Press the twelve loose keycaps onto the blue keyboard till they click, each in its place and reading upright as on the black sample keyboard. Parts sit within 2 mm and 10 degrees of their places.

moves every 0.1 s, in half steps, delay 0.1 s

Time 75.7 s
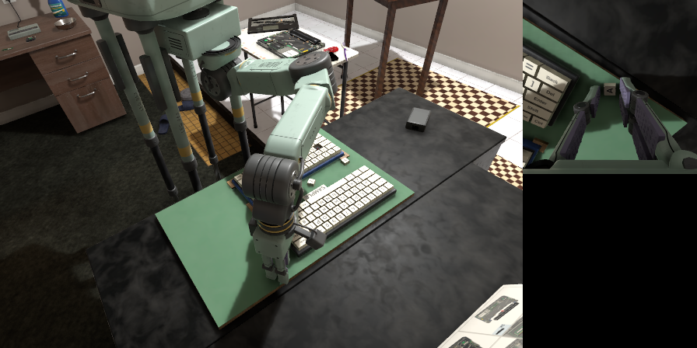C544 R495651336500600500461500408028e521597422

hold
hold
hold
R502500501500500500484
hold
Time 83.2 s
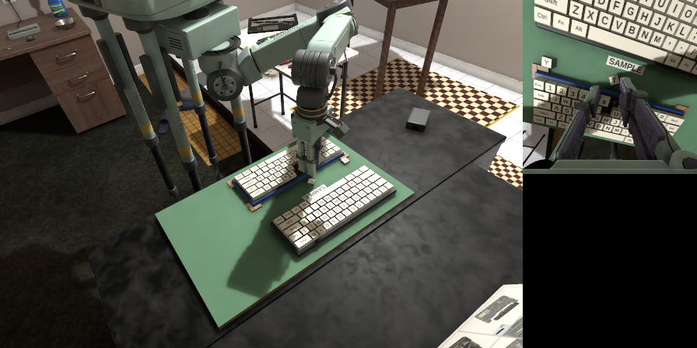C544 R517642398500600501447501415028e543589484

R496514492498480499500
R500510497
hold
R500500500499500502500
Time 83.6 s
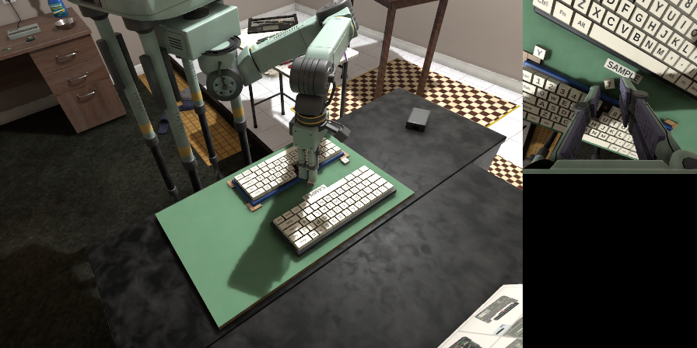C544 R517643397501600500452500413028e543589483

hold
R500504500
R500526500
R500546500
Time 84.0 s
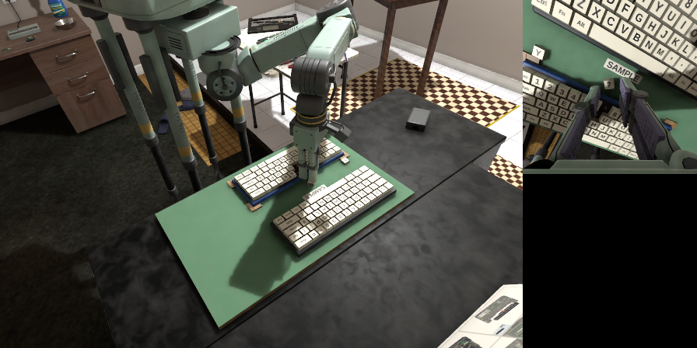C544 R517647397500600500452500412028e544590484

R500540500
R498522499
R499510502
hold
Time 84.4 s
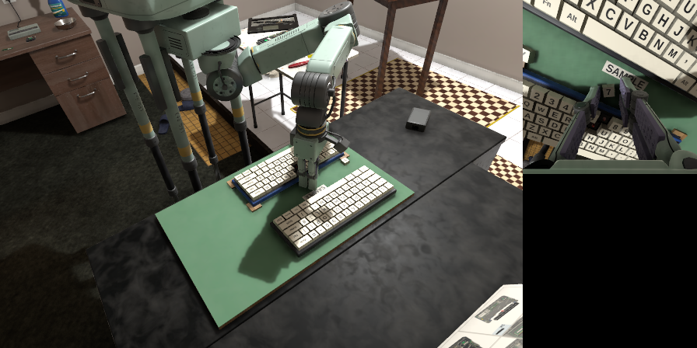C544 R517651397500600500452500413028e544592483

hold
hold
R500498500500500500484
hold
hold
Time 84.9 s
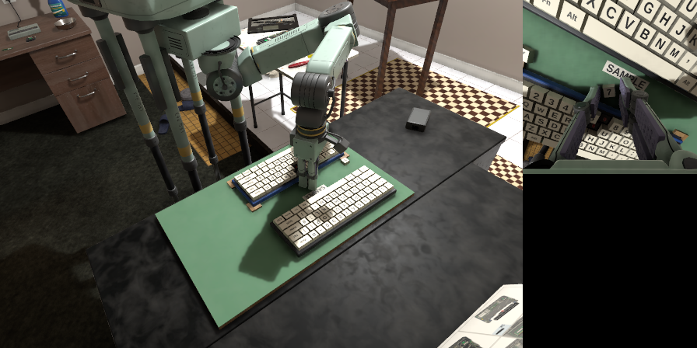C544 R517651397500600500452500412023e544592484

hold
hold
hold
R500494500500500500495
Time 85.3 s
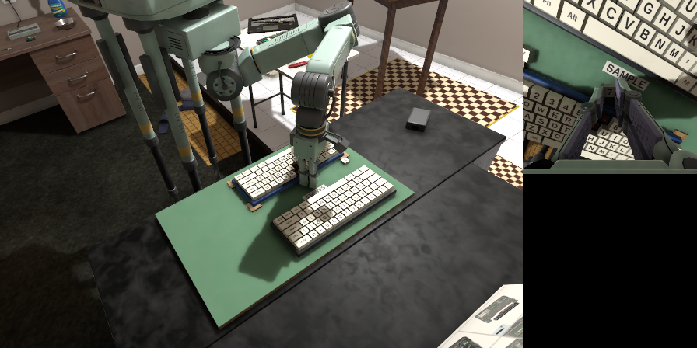C544 R517651397500600500452500412015e544592484

R501464498
R497434500500502500500
R487440510500520500500
R477466520501540498500
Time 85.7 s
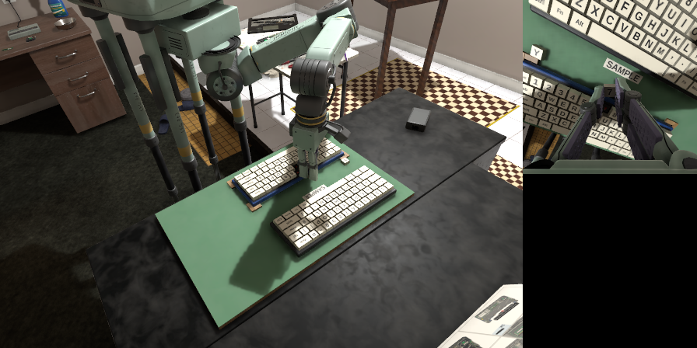C544 R515641399500600499444500417015e543588484

R468492529502556501500
R466506529502560501500
R474512521500544500500
R486512512500526500500
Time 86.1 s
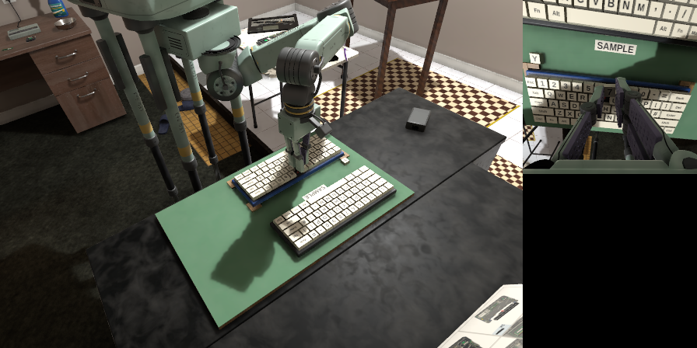C544 R509641403500600500420500441015e544592486

R495508506
hold
hold
hold
R498510499
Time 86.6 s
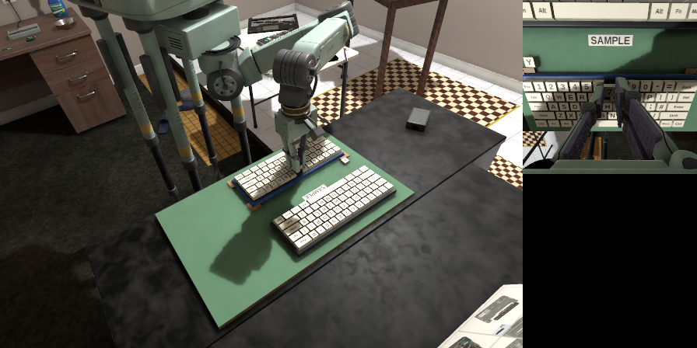C544 R509642404500600500417500444015e545593487

R498518499
R500520500
R500514500
R500508500
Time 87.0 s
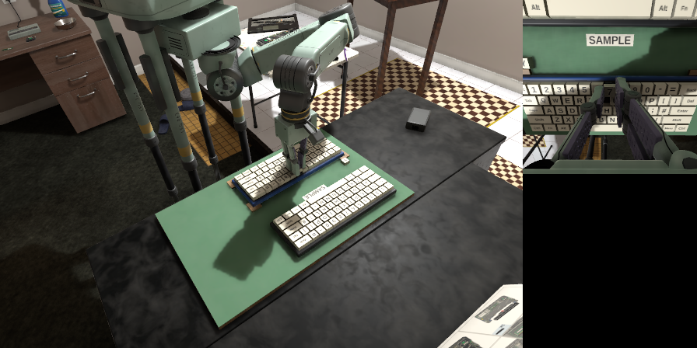C544 R509646404500600500417500444015e545594486

R500504500500500500510
R500502500500500500507
hold
hold
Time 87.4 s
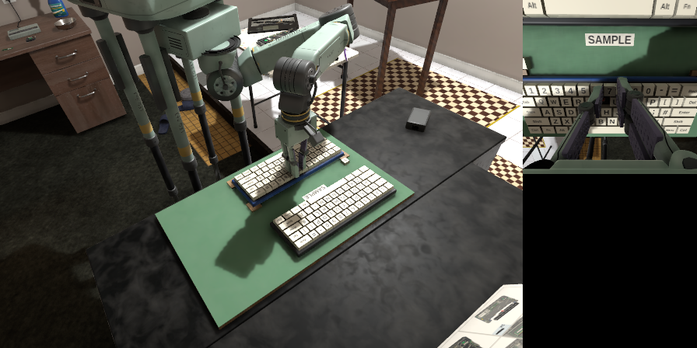C544 R508646404500600500417500444022e545594486

R500498500
R500492500
R500486500499500502477
R500490500493500512500e508528519
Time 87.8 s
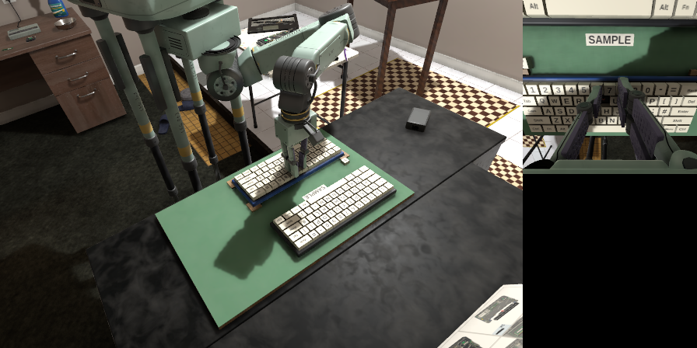C544 R509645404500600500417499444019e545594487

R498498499484500525500
R500504497479500532500
R500508497480500530500
R498512499487500520500
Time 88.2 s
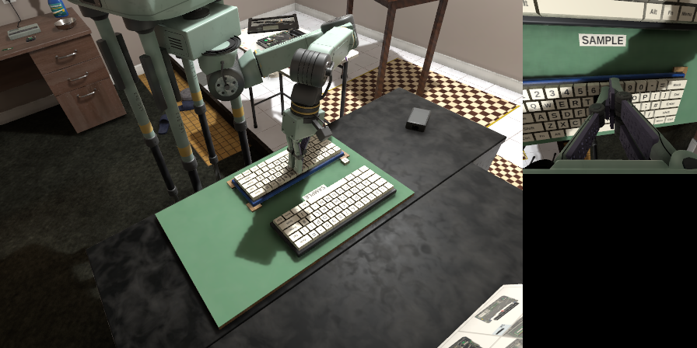C544 R508645403478596485420474446000e548607495

R500518500
R500524500
R500528500
R500528500
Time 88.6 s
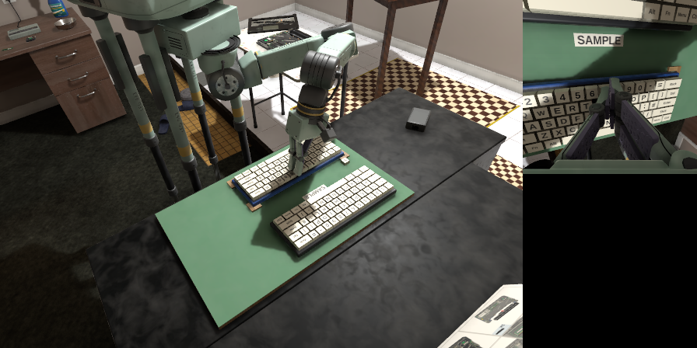C544 R508647404477596484420472447000e548610497

hold
hold
R500494500
R503468500504500498528
R516460505510496487500
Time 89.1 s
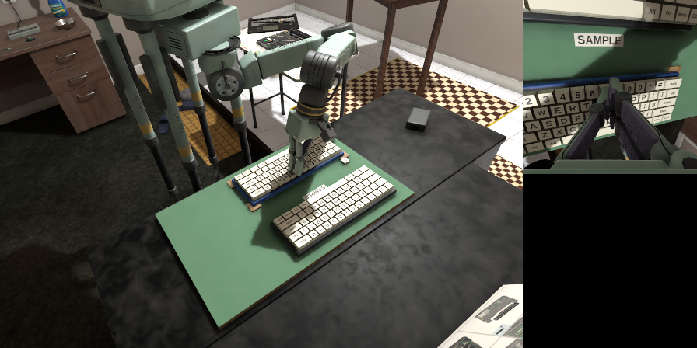C544 R509644403477596485420472446000e548608497

R536468515516492475500
R568486523521484468500
R591496529523480470500
R600498533516476482500
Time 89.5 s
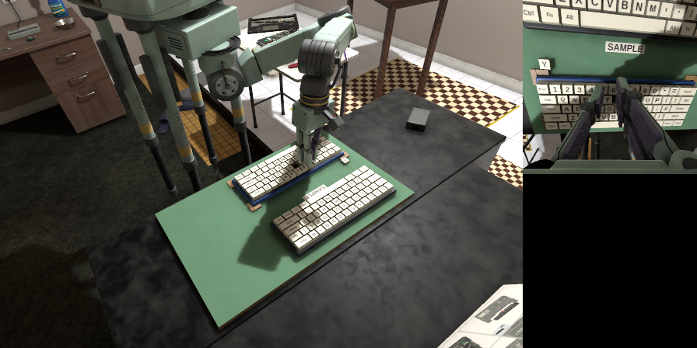C544 R521640408497600497423496436026e545596496

R600500533508476493500
R584506528501480498500
R563512520498486499500
R536516512498490499500
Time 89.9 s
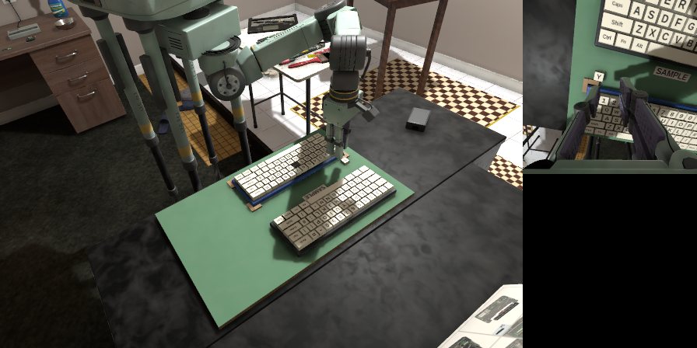C544 R539641414500600500433500426028e544596503

R518516506
R508510503
R503504500
hold
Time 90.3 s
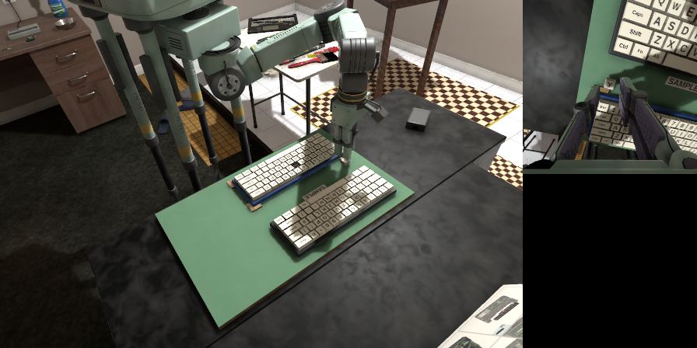C544 R541643414500600500435500424028e544597504

hold
R500524500e506518499
R500546500500498500500
R500544500
R500524500
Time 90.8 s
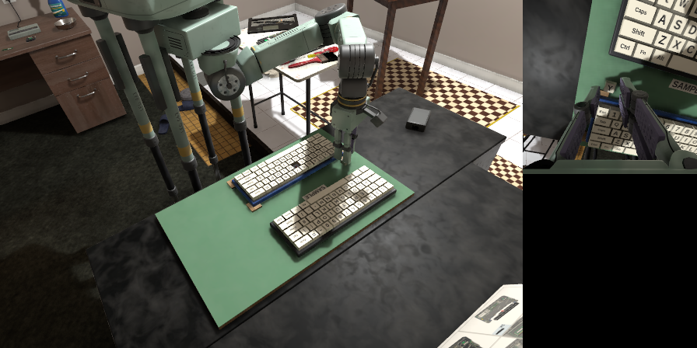C544 R541649414500600500435500424028e545601504

R500508500
hold
hold
hold
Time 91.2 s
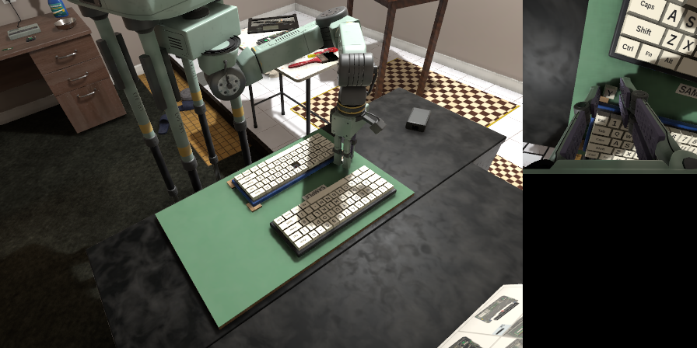C544 R542651414500600500435500424028e545602504

R499500502500500500484
hold
R500500500
hold
hold
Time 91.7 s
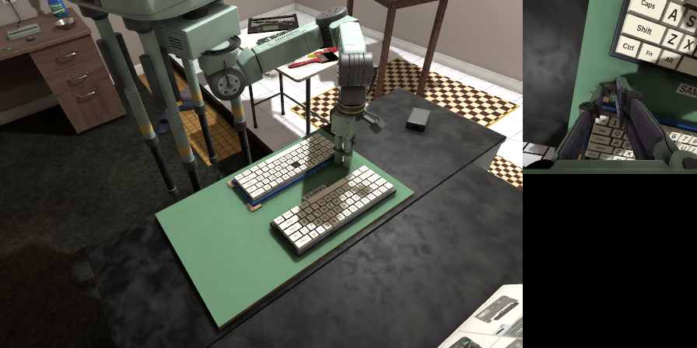C544 R541651415500600500435500424015e545602504

hold
hold
R500502500500500500495
R500482500
R500446500
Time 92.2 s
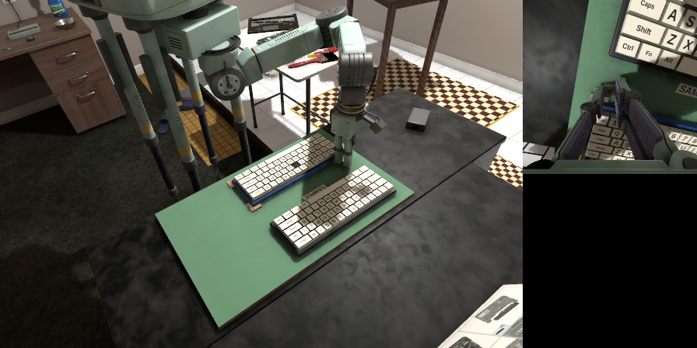C544 R541650415500600500435500424015e545601504

R490432497500502500500
R472452497500506500500
R447478490502512501500
R421492485502520501500
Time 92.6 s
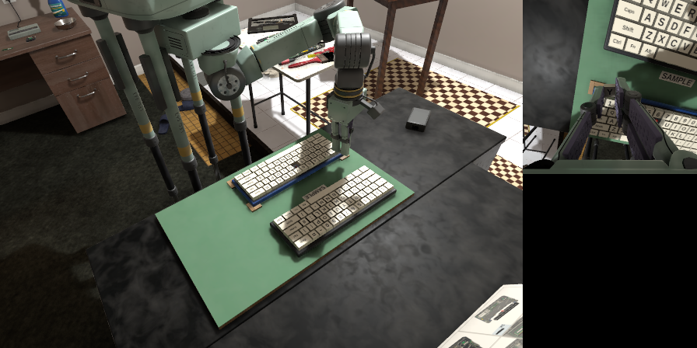C544 R534640413500600500431500428015e543595502

R403500482500524500500
R396500482500526500500
R409502484500522500500
R427506487500518503500
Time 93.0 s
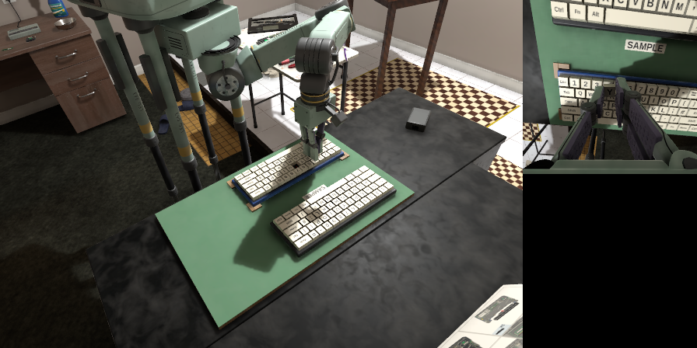C544 R516640410501600500420501439015e544593495

R450512493500512503500
R471514496
R487510498500502500500
R496504499500502500500
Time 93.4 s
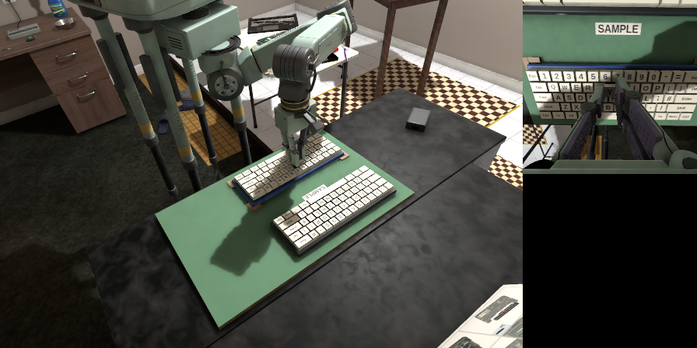C544 R508642409500600500417500444015e544592491

hold
hold
R499510502
R498520503500502500500
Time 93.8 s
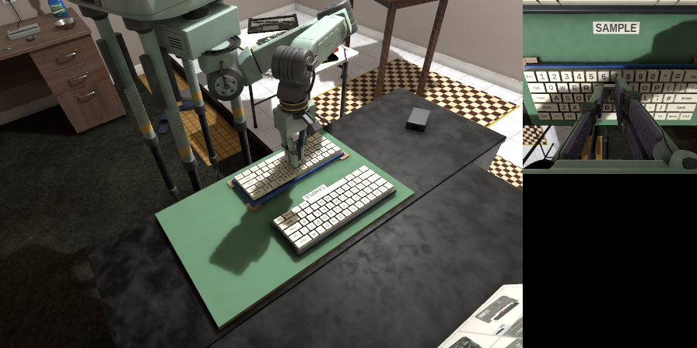C544 R508643409500600500417500445015e544593491

R498520503
R502514501
R500508500e504512498
R500504500500500500510e503508500
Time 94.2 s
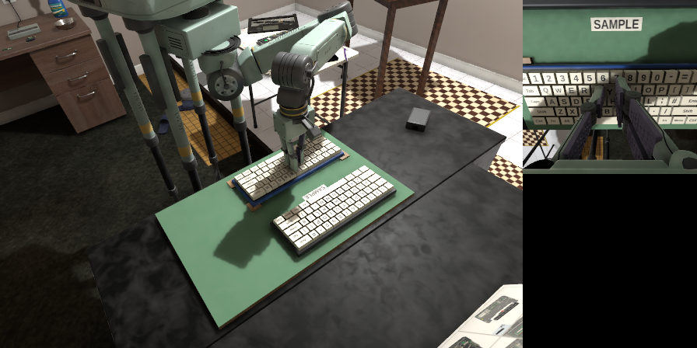C544 R508646409500600500416500445015e545595491

R500502500500500500508
R500500500
hold
R500500500
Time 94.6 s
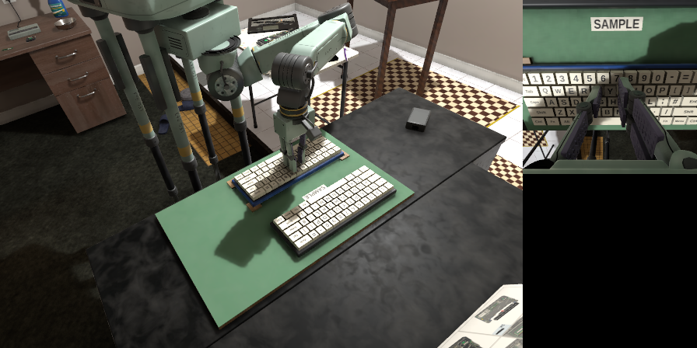C544 R508646409500600500416500445023e545595491

R500494500
R500486500499500502477
R498488499490500513500
R498496499484500525500
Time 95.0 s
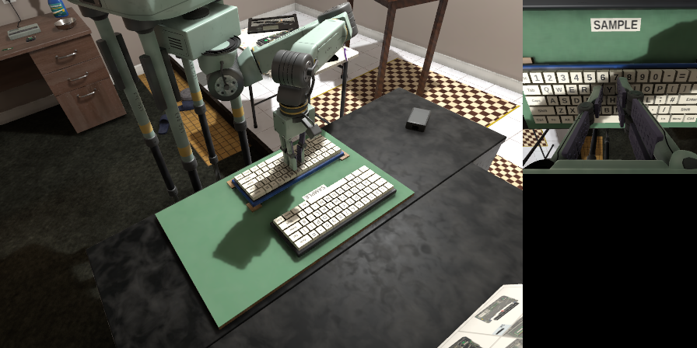C544 R508644409497600498416496445013e545596493

R500504497479500532500
R500508497480500530500
R498514499488500519500
R500518500
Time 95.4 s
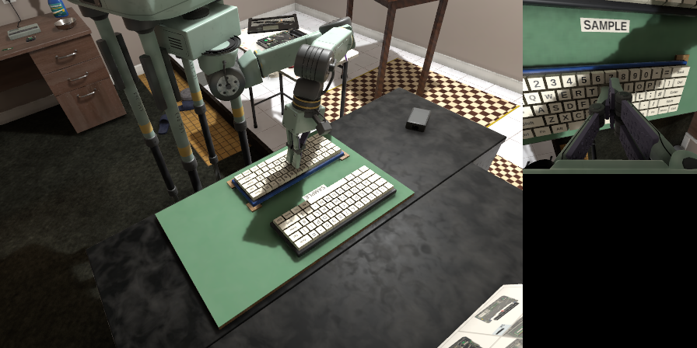C544 R508646409477596485420472447000e547609502

R500524500
R500528500
R500528500
hold
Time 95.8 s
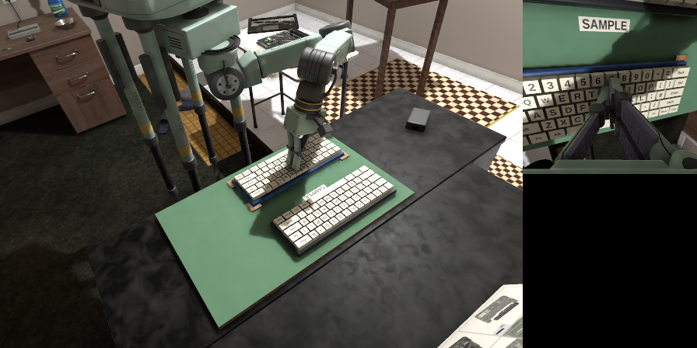C544 R508647409477596484420472448000e547611502

hold
R500498500
R499468502504500498540
R496432505508500489540
R489406512514500478540
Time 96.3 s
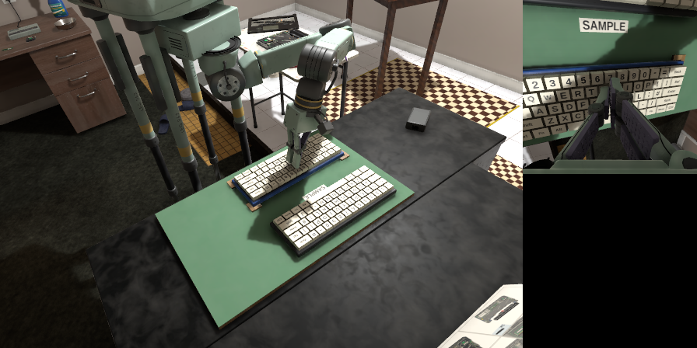C544 R507638410482598488418478447010e546605501

R484400515519500472540e475390456
R478406519519500472540e470398460
R478422519513500480537
R481438518508500489500
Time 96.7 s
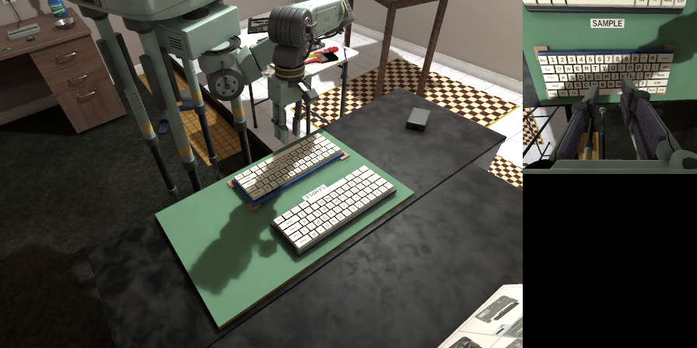C544 R503619413499600499416498445045e541585493

R488458513
R492478507501500498500
R496492502
R499498502
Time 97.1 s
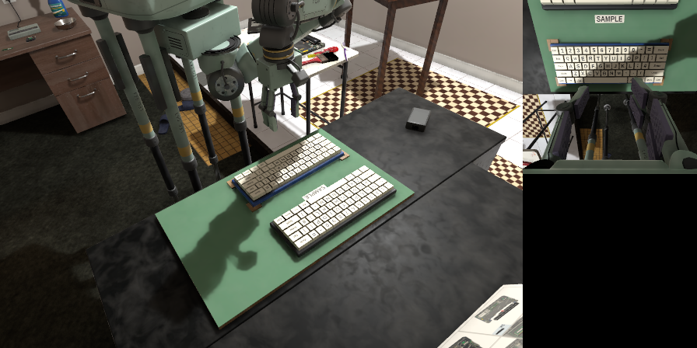C544 R501615415500600500416500445059e539580493

hold
hold
hold
hold
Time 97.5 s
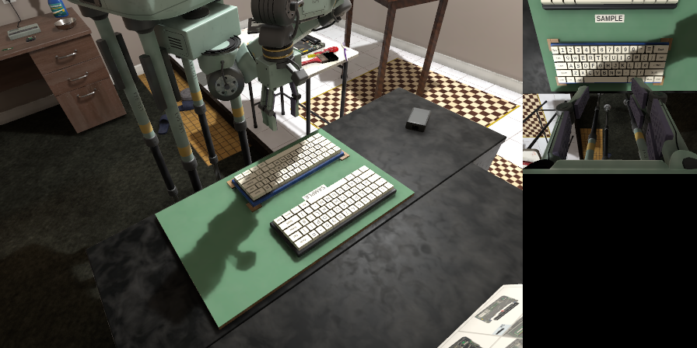C544 R501615415500600500416500445060e539580493

hold
hold
hold
hold
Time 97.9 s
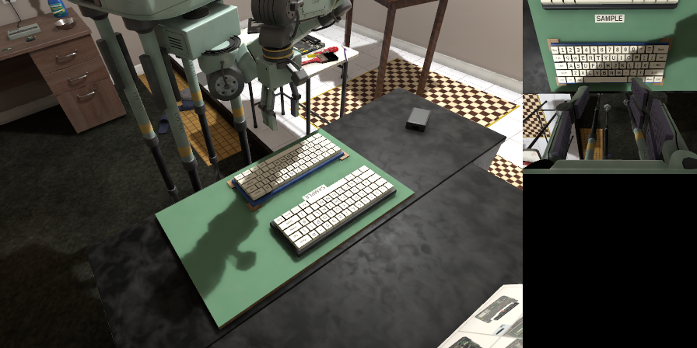C544 R501615415500600500416500445060e539580493

done
